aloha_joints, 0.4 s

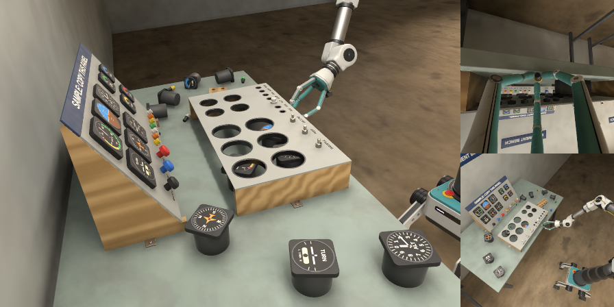R joints 59 56 -117 75 -60 -29 95, 664 -341 816, 85 13 -51, 12 90 43, 19, tips 0 -15 200, 14 9 200, -14 8 200. Torso joints 484. Base. Camera 1347 613 1392, -35 -77 -53, -89 45 -8
[1.024, 0.970, -2.040, 1.310, -1.044, -0.502, 1.654, 0.11, 0.000, -0.015, 0.200, 0.014, 0.009, 0.200, -0.014, 0.008, 0.200, 0.484, 0.000, 0.000, 0.000]

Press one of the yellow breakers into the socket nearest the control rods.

[1.023, 0.968, -2.039, 1.309, -1.044, -0.501, 1.654, 0.00, 0.000, -0.005, 0.197, 0.003, 0.001, 0.196, -0.004, 0.002, 0.195, 0.484, 0.000, 0.000, 0.000]
